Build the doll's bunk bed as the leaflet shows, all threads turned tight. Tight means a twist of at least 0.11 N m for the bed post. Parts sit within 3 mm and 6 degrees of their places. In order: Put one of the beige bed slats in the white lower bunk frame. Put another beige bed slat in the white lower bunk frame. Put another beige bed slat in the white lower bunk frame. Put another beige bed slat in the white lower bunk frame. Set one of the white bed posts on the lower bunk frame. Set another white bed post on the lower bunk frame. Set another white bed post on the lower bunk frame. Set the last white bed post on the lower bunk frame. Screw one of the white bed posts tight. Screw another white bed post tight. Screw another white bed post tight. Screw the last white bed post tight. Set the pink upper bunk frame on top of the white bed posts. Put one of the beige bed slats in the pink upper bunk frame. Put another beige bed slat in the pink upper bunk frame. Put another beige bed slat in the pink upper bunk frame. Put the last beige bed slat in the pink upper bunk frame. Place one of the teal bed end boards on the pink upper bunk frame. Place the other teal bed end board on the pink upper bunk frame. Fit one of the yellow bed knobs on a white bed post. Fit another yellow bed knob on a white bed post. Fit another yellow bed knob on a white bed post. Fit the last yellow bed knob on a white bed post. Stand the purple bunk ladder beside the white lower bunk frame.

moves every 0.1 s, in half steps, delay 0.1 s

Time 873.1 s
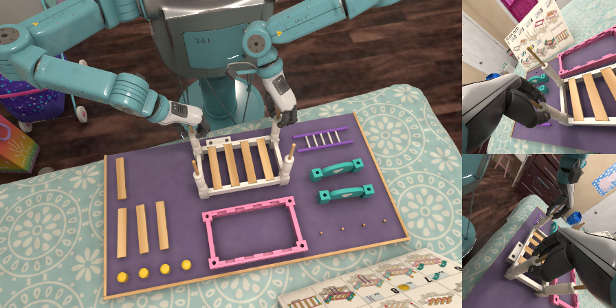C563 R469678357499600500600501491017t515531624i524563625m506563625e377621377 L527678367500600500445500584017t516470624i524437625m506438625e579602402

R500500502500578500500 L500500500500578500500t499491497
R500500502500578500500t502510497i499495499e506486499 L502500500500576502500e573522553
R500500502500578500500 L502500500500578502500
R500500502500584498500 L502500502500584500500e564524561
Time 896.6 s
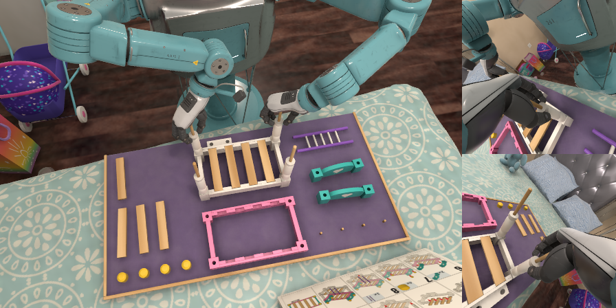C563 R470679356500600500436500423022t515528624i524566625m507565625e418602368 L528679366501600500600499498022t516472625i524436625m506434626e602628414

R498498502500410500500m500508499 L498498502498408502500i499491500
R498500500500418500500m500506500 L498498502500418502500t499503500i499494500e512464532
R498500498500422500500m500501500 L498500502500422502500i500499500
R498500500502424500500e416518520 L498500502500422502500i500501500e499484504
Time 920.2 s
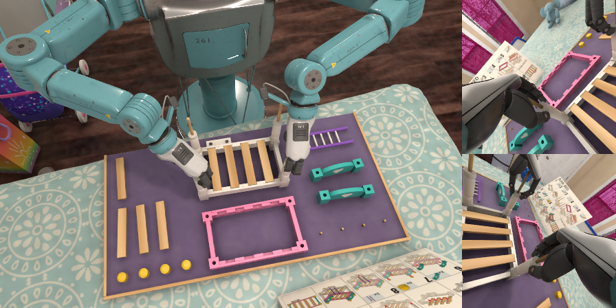C563 R474679325500600500570500429017t514531624i524562625m507563625e390622369 L533678335500600500514500599017t516469624i524437625m506438625e592618405

R502498502500586500500 L502500500500584502500
R502500500500586500500 L502500500500584500500
R502500500500586500500t503511497e564482482 L502500500500584500500
R502498500500588500500 L502500500500586500500e492554481
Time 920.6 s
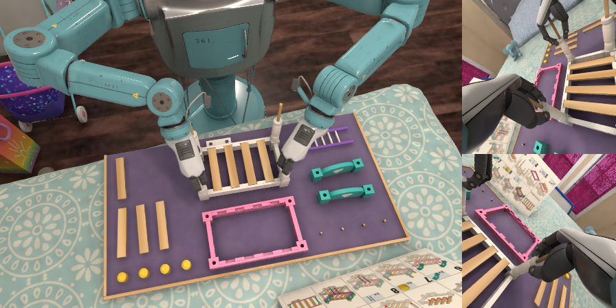C563 R475679326500600500515500401017t514531624i524562625m507563625e400617366 L533678335500600501568499573017t516470624i524437625m506439625e596625407

R502498500500590500500 L502500500500590500500
R502500500502596502500e587494486 L502500500500596500500t499492498i499506498m500504499
R500500502502604502500 L500502498500604500500
R500500502500608502500e597506494 L500502498500608500500
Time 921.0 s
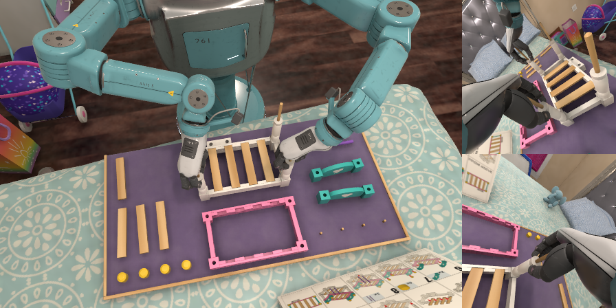C563 R475678325501600500447500415017t515531624i524562625m507563625e418616363 L533678335500600501599500511017t516469624i524437625m506439625e587634398

R500500500500608502500 L500500498498610500500
R502500500500598500500t502508498i499496499m499497499e582508505 L502500498498598498500t499494499i499504499m500503499
R500500500500558500500t500502500i500499500m500499500 L502500500500558498500t500498500i500501500m500501500
R500498502500508500500t500499500i500501500m500501500 L502500500499510496500t500501500i500499500m500499500
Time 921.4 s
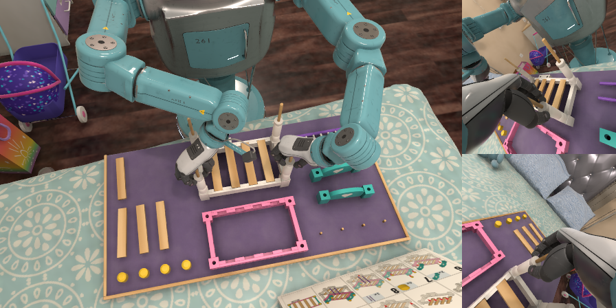C563 R475678325500600500406500465018t515530624i524562625m506563625e434618363 L532678335498600500586502449017t516470624i524436625m506439625e567635387

R500500502500454500500t500499500i500502500m501502500e470482502 L502500500499456496500t500501500i500499500e558498526
R500500500500414500500t500498500i500502500m500502500 L502500502499414496500t500502500i500498500m500498500
R500498502500394500500t500498500i500502500m500503500 L503500504500394500500t500503500i500498500m500497500e617494570
R498500500500390500500t500495500i500505500m500505500 L502500502500390502500t500504500i500496500m500496500
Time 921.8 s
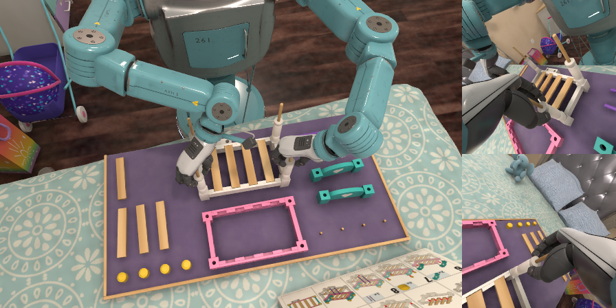C563 R475678325500600500436500423022t515528624i524565626m507565626e422614364 L533678335501600500600499497022t516472624i524434625m506435626e584634395

R498500500500396500500t500496500e407488511 L500498500500394502500t500502500m500496499
R498498500500404498500m500503500 L498498500498400502500t500501500e553458553
R498498502500410498500 L498498502498408500500t500501500m500497500
R498502500500414500500 L498500502498414502500t500502500
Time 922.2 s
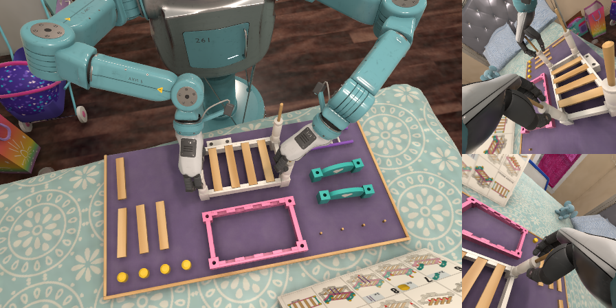C563 R475678326500600500504500400030t515524624i524569626m507570626e404614366 L533678335501600501576499565028t516474624i524431625m506431625e595627406

R500500498500416500500e436516516 L498498500498416502500
R500500498502416498500 L498500502498416500500i499500500e494478499
R498500498502416498500e458510514 L498500500500416500500e487508484
R497500496502418500500 L498500498500414502500
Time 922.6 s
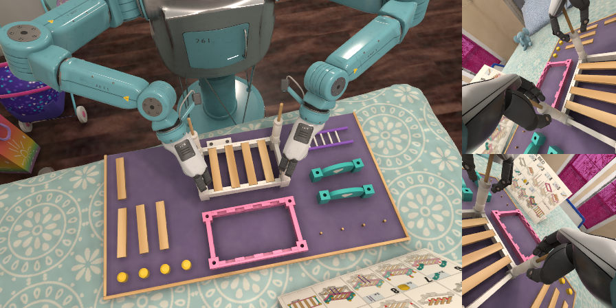C563 R475679326500600500562500422030t515524624i524569626m507570626e392616370 L533678335500600501524499597030t515476624i524431625m506430625e594622406

R499498496500418500500 L500498498498416500500
R499500496500420498500e490556492 L498498500498418498500
R499500496500416498500e505582483 L498500500500416500500
R498502498500410500500e532590474 L498502498502410500500
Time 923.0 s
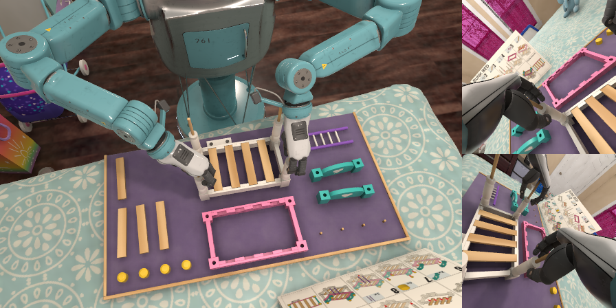C563 R475678325500600500596500471031t515524624i524569626m507570626e390628368 L532678335500600499463500593030t515476624i523431625m506430625e585621398

R498504498500402502500t500504500i500495500m500496500 L500502498502402500500t500497500i500504500m500504500
R500502498500394500500t500506500i500494500m500494500 L500500498500394500500t500492500i500505500m500505500e414500453
R502500500498390500500i500494500 L498502500500390500500t500491500i500505500m500505500e405490459
R502500500498388500500t500505500i500499500m500494500 L498502500502388500500t500497500i500505500m500505500e400490464
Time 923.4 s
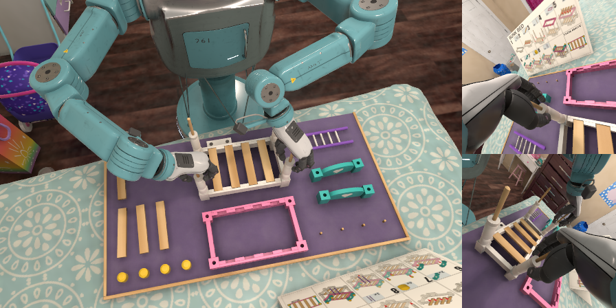C563 R474678325501600500590499544021t515529624i524565626m507565626e406637362 L532678335499600499409500542021t515471624i523435626m506435625e568620389

R500500500498400502500t500504500m500499500 L498500500502402498500t500503500i500505500m500505500e410486476
R502500500500442502500t500504500 L500500500500444498500t500499499i500501499m500502499e445484490
R500500500498494502500t500503499i499496499m500497499 L498498500500496500500t501493498i500502499m500502498
R498500500496552503500t500507498i499494499m500495498 L498498502500552502500t501489497i499503498m500504497e536476516
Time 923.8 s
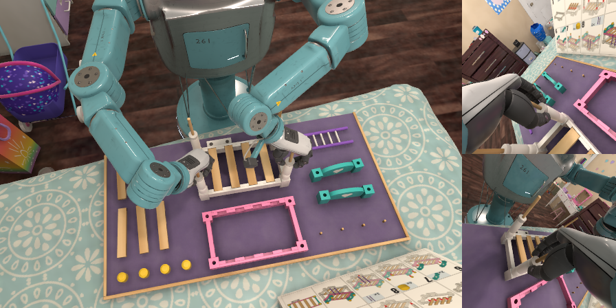C563 R475678325501600501563499578019t515530625i524565626m507564626e422636360 L532678335500600500400500501019t515470624i524437625m506436625e556617386

R498500500498594502500t501510496i499493498m499493497 L500498500500594500500t501491498i499504499
R498498500500610500500t501510497m499494498 L500498502500610500500t500493499i499505499
R498498500500612500500e391490529 L500498502500610500500
R498498500500606498500i499495499 L500498502500606500500t498492498
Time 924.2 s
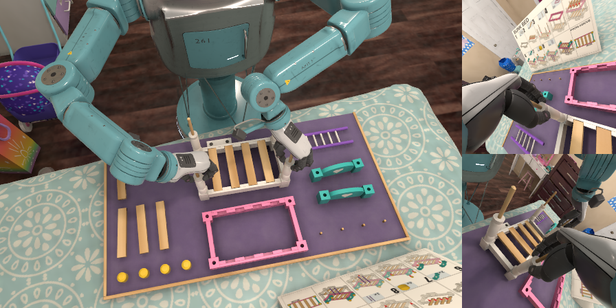C563 R474679325499600500599501516017t514531624i524563625m506563625e398636364 L532678335500600500427500568017t517469624i523437625m507436625e572613393

R498498502500600498500 L502498502500600500500m500505499
R500498500500596498500 L502500502500594502500e576514547
R500500500500590498500 L502500502500590502500
R500498502498588498500 L502500502500586500500
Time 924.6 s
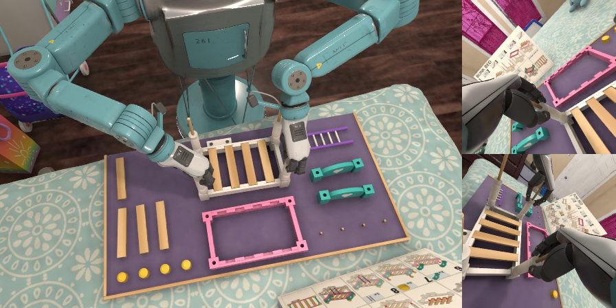C563 R474679325500600501585501448017t514531624i524563626m506563626e389630368 L532678335500600500488500599017t516469624i524437625m507436625e588615402

R500500502498586500500 L504500499500586500500e545520534
R500498500498586500500 L504500499500586502500
R500498500500584500500 L504500499500584502500
R502498500500582498500 L504500497500582502500
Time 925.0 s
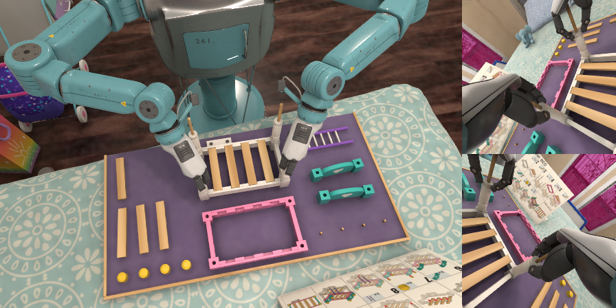C563 R474679326500600500539500408017t515531624i524563626m506563626e394626367 L532678335500600501549499587017t516469624i524437625m507436625e595620407

R502498500500582498500 L504500497500582502500
R502498500500586500500t502508498i499496499m500496498e574488480 L504500497500584502500
R502500500500590502500t502507499m500497499 L504500497500590500500
R502500500500596502500t502508498e589494485 L504500497500598500500
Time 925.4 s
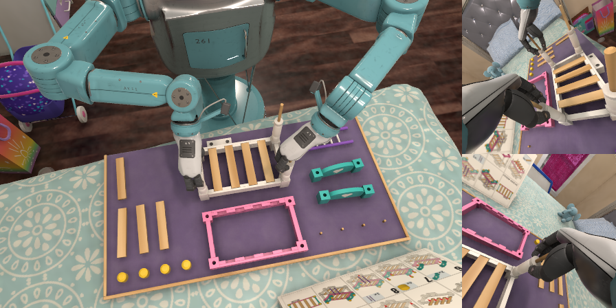C563 R475679325500600500476500403017t515530624i524563626m506563625e408624362 L533678335501600500591499542017t516469624i524437625m507436625e593629403

R502500502500604500500t501507498e599472496 L502500498500606502500
R500500500500608500500t501508497m500496498e603458505 L500500498500610502500
R500500500500608502500t501509497i499495498e600466512 L500500498500608500500
R500500500500588502500e580478513 L498500498502588500500
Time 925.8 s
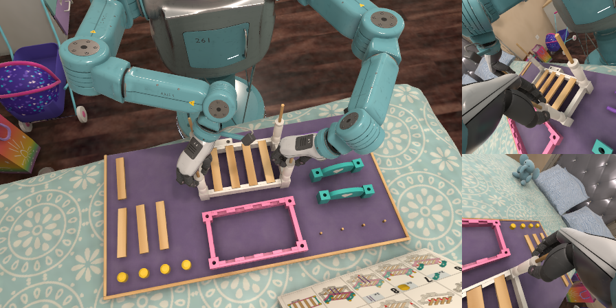C563 R475679325500600500415500448017t515530624i524563625m506562625e429618363 L533679335500600499594500466017t516469624i523438625m507436625e574633390

R500498500498546500500t502510498 L498500500502546500500
hold
R500498500500500500500t502508498i499496499 Lt498492498m499503499
Rt502506498m500497499 Lt498494498i500503499
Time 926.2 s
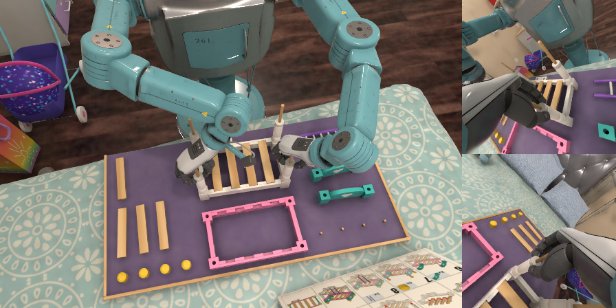C563 R475679325500600500406500466017t515531624i524563625m506563625e434617363 L533679335500600500585500448017t515470624i523438625m506437625e566633387

Lm500502499
Rt501504499i500498499m500498499 Lt499497499i500501499
Rt500501500i500499500m500499500 L501498496t500499500i499500500m501500500
R500498502500480500500t500499500i500501500m500501500 L501500496500482500500t501500500i500499500m500499500
R500498502500442500500t500499500i500502500m500502500 L502500498500442500500t500501500i500498500m500498500
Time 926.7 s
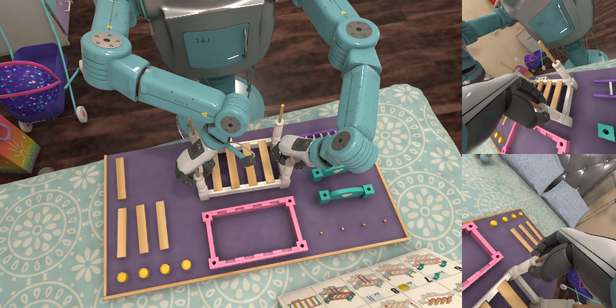C563 R475679325500600500406500465019t515530624i524564625m506563625e433617363 L533678334500600500586500449019t515471624i523437625m507436625e567633387

R502498502500410500500t500498500i500502500m500503500 L502500502500410500500t500502500i500498500m500498500
R500500500500394500500t500497500i500503500m500503500e413476504 L502500502500394500500t500503500i500497500m500497500e610490565
R498500500500392500500t500495500i500504500m500505500 L500500502500392500500t500504500i500494500m500496500
R498500502500400500500 L498498502498396502500i500494500m500496500e571466562
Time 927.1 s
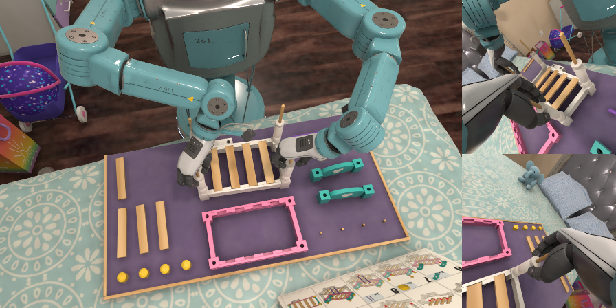C563 R475679325499600500449500414024t515527624i524567625m506567625e416613364 L533679334502600501599498512024t515473624i524434625m507433625e589632399

R498500502502406498500 L498498502498402502500t500502500m500498500e546452548
R498500500502412498500 L498498502498410502500i500499500
R498500498500416500500e430514515 L498500502498418502500t500501500i500501500
R498500498500420500500 L498500500498420502500e494444511
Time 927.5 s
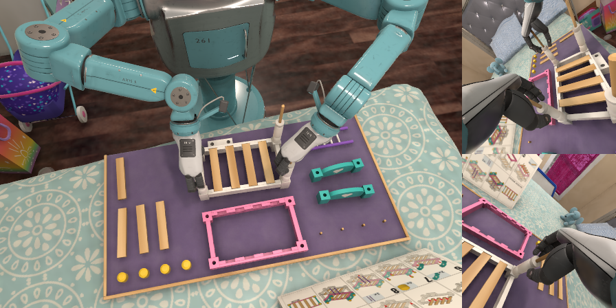C563 R475678326500600500515500401031t515524624i524569625m506570626e399615367 L533678335501600500568499573031t515475624i524429625m507430625e595621407

R498500498502420500500e448514516 L500500500500418502500
R498500498502420500500e460510514 L498498500500418500500e483490487
R498502498502418498500 L498500500500418500500
R499502496500420498500 L500502498498418500500
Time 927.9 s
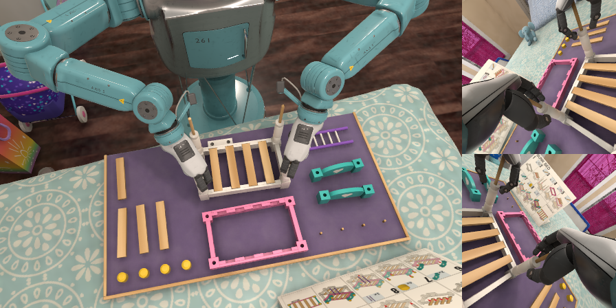C563 R474678326499600500568501427031t515524624i524569625m506570626e391618370 L533678335500600501516499599031t515476624i524430625m507430625e591617405

R499500496500420498500e492554491 L498498498498418500500
R500500498500416500500e509578482 L498498498500414500500
R500502498500410502500e530588476 L500500498500408500500
R498502498500402500500t500504500i500496500m500496500 L500500498500402500500t500497500i500503500m500504500
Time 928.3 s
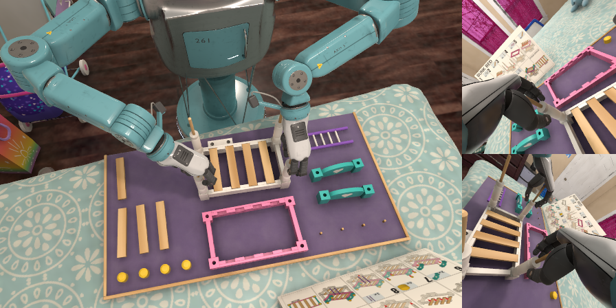C563 R475678325500600500598500479031t515524624i524569625m506570626e392632366 L533678335500600500455500590031t515476624i524430625m507430625e579614397

R500502498500394500500t500509500i500495500m500495500 L500500500500396500500t500492500i500509500m500505500
R502500500498390500500t500505500i500495500m500495500 L498502500502390500500t500491500i500507500m500505500e410516456
R502502500498388500500t500504500i500495500m500495500 L498502500502388500500t500497500i500505500m500505500
R502500500498400502500t500498500i500495500m500495500 L498500500502402500500t501502500i500499500m500505500
